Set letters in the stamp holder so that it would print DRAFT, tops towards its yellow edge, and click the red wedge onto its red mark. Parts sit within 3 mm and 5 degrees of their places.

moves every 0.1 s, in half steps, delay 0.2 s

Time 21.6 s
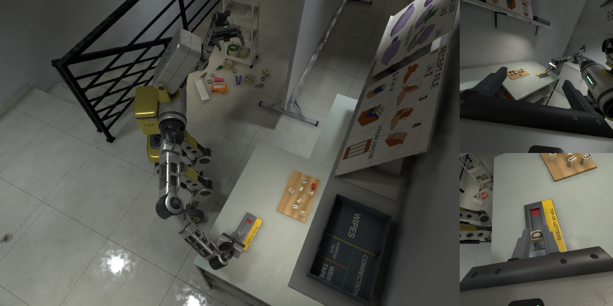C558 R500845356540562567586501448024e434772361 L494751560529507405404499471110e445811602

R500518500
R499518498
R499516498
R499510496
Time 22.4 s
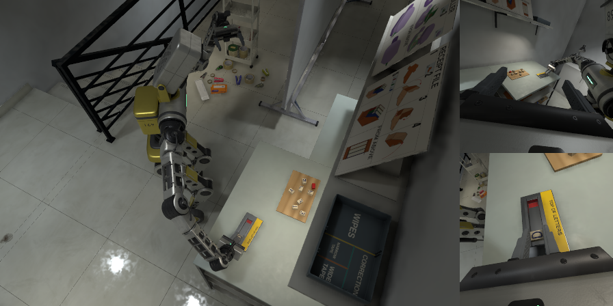C558 R500851355541562567585501448024e438774361 L494751560529507405404499471110e445811602

hold
hold
hold
R501496502
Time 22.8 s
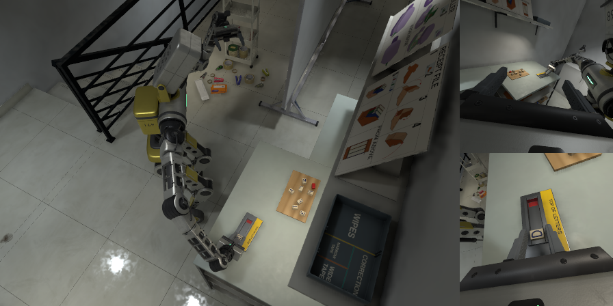C558 R500851355541562567585500448035e438774361 L494751560529507405404499471110e445811602

R501476502
R503454501 L503500503
R518444508500504500500 L515504518503494501500
R537444518500506500500 L535510536507488502493
R561446530502510499500 L555516554510482503500
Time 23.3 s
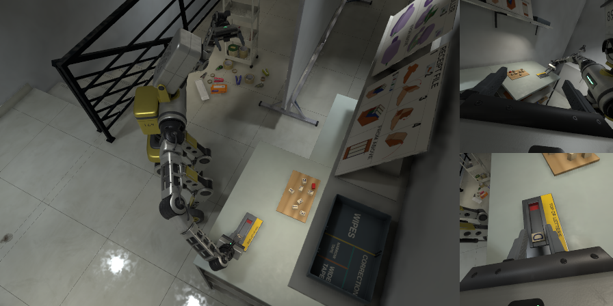C558 R500845355541562567585500448035e433771360 L495751561529507405404499470110e445810602

R580448540502514499500 L567520569510478505492
R587448544502516499500 L575522579513474506500
R587448544501516497500 L576524582514472508495
R581448550501516497500 L576526582514470508500
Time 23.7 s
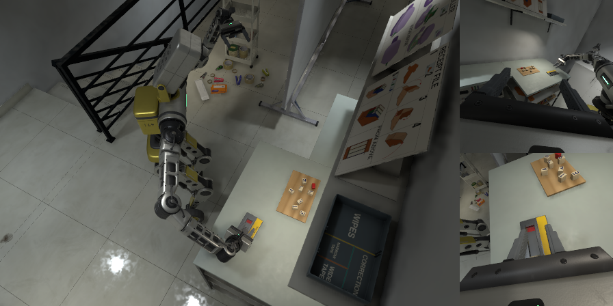C558 R515833363547561564580501441035e432770360 L507755574542515410410499457098e445804606

R575448561501518497500 L577528584514468508494
R562450573501518497500 L576528587512468508500
R548452582501518497500 L574530587512466508495
R534456590502520499500 L571532586512464508500e517474504
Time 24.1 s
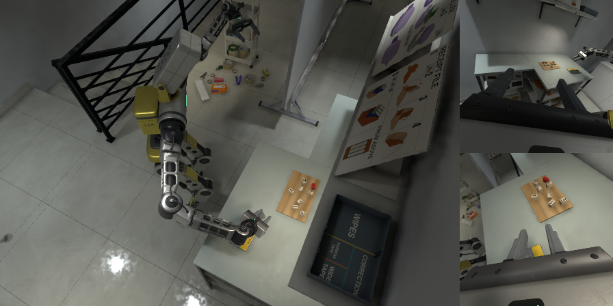C558 R532821375555560558572500431035e434769360 L524761592559526424421499439087e446796610

R522462597502520499500 L569532585511464511495
R512464598502518499500 L565534582509464512500
R502468600502518499500 L560534580508464510495
R496470602502518499500 L553536578508462510500
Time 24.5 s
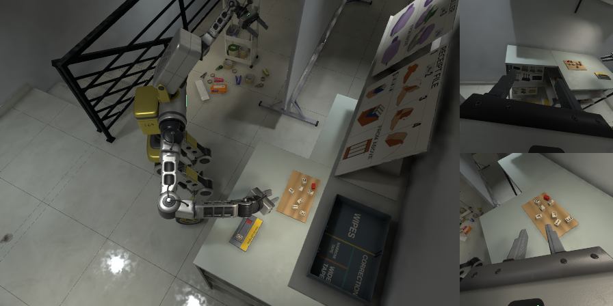C558 R539812395563559550562500421035e433769360 L539768610573537443439499421077e450790610

R492472602502518499500 L550536575508462510496
R488474597502516499500 L544538571506464511500
R487478589501514497500 L540538566504464511495
R488482571501512497500 L535538564504462509500
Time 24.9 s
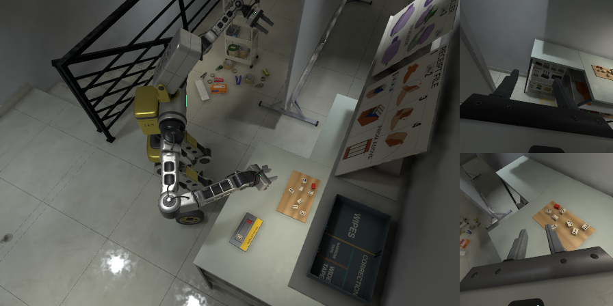C558 R537806418570558542551500414035e436769361 L550776627582545466462500407068e454786610

R492488548502510499500 L530540561504462509497
R496494523 L523542555501462508500
L518542553501462508496
L512542549501462508500
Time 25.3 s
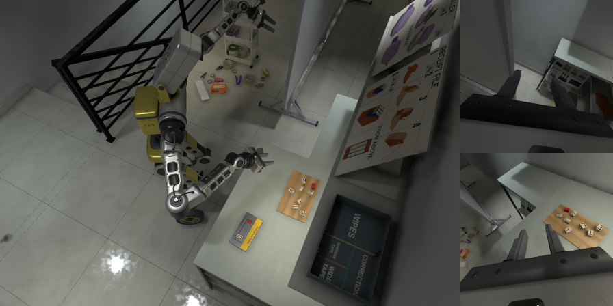C558 R535802431574557536544500410035e442771362 L557785641584553490488500401060e456785609

R500500500 L506542545500462506497
L500546539500462504500e498524494
L495546536500464504500
L489546532500464504500
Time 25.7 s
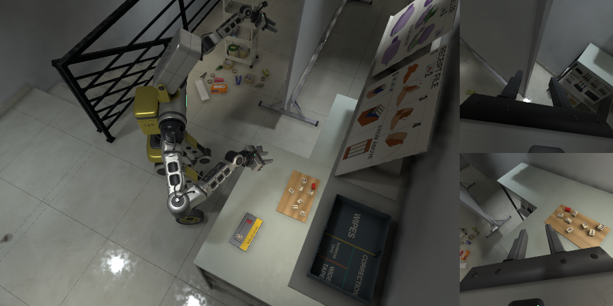C558 R535802431574557536544500410035e442771362 L559794652581557514517500401053e457788608

L481548529500462504496
L475548524500462504500
L471548520499464503500
L465552515498464501500
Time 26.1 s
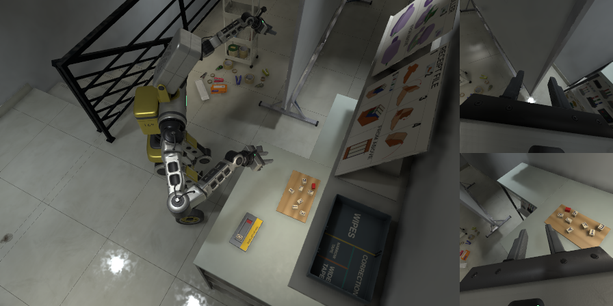C558 R535802431573557536544500410035e442771362 L555805658572560535544500410049e454793608

L459552511498462501497
L453552507498462501500
L448552503500462500500e465514509
L442552500500464500500e461500517
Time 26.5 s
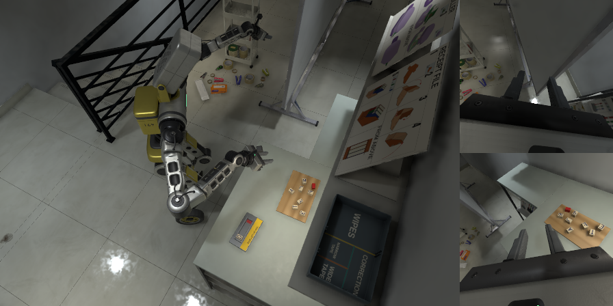C558 R535802431573557536544500410035e442771362 L547816661559561553567500425046e448799608

L440552495500464500500e461492517
L439550491500466500500e467492515
L438548489502468499500e470496511
L437546487502470499500e474494510
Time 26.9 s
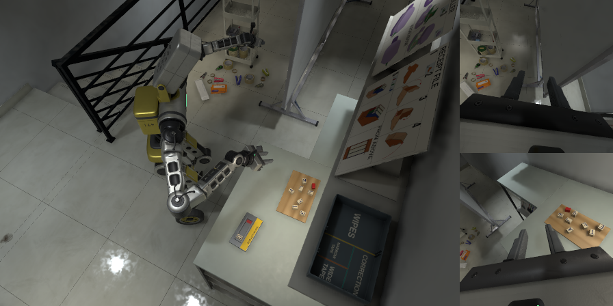C558 R535802431573557536544500410035e442771362 L535827661543561567584500446046e439798611

L439544485502472499500e476486511
L450536487502476499500e485482510
L462526491502482499500e488486507
L479514495
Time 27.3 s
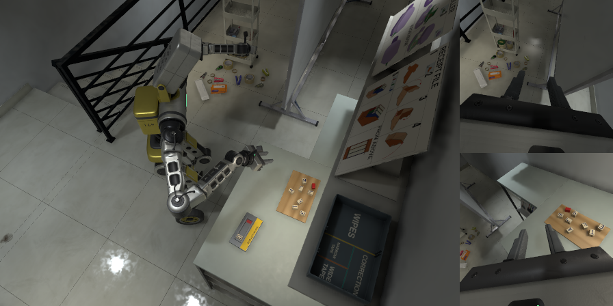C558 R535802431573557536544500410035e442771362 L521837658528559576594500466046e434796614

hold
hold
hold
hold
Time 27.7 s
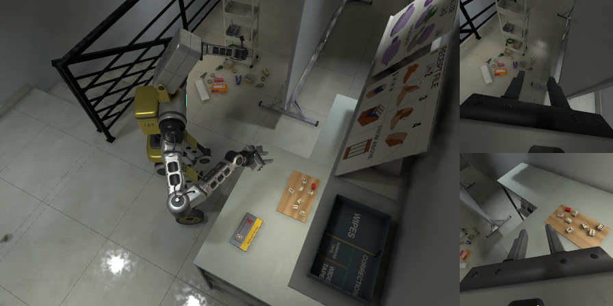C558 R535802431573557536544500410035e442771362 L518840657523558578596500471046e434795614

B499500499
B496500490
R500500500 B489500475
R499500498 L501498497 B481501458
R497498497 B475501445
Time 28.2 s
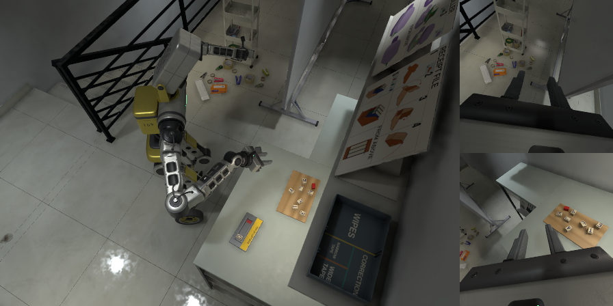C558 R531802427575558534541500409035e436771361 L522840653526559577595500468046e436795613

L501498497 B472502437
R497500499 B472502435
B473501439
B477501448
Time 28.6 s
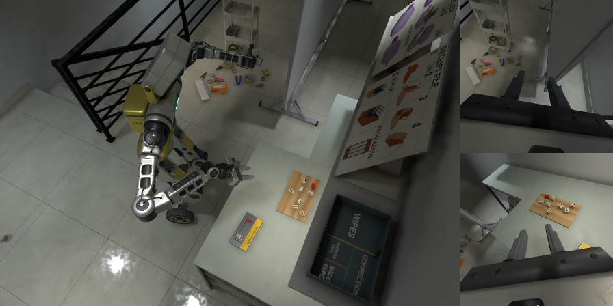C558 R506802406580557520524500403035e400771358 L538839630540558571587500451046e447795607

B483501461
R503500501 L501502502 B490501477
R505500502 L499502503 B497500491
L497502503 B501500493
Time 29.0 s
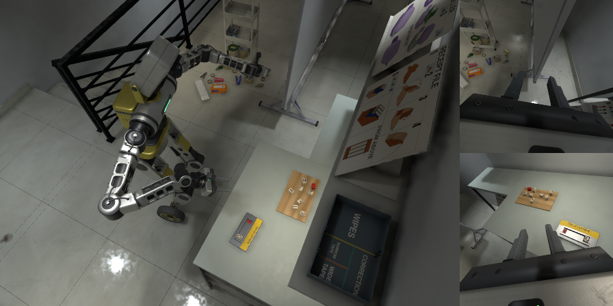C558 R486802395581557510512500401035e376770361 L546839613548558566581500441046e453795601

B501500484
B500500473
R497500499 L501498497 B500500463
B500500455
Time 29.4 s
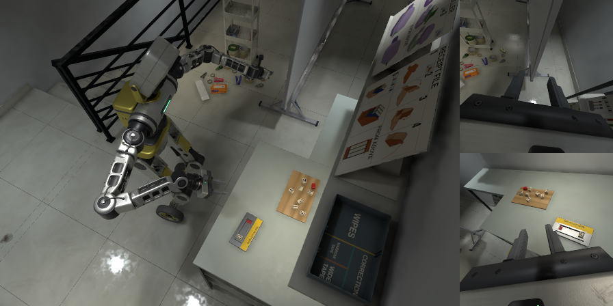C558 R483802391582557506507500400035e370771362 L552840606551558563578500437046e458795599

B500500447
L502500499 B500500440
B500500434
R499500498 L501500497 B500500429
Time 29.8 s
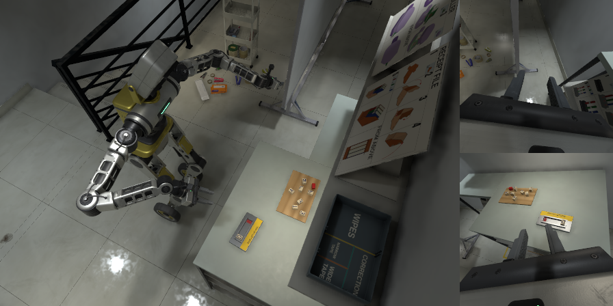C558 R466802378582557493491500400035e350771366 L568840579560558554567500426046e474795586

B500500425
B500500422
B500500421
B500500420
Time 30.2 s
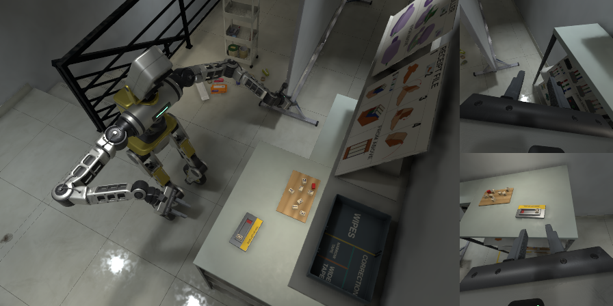C558 R438802363578557475469500405035e323770379 L583840536571558539548500412046e494795565

R500500500500502500500 B500499421
B500499423
B500500426
B500501430
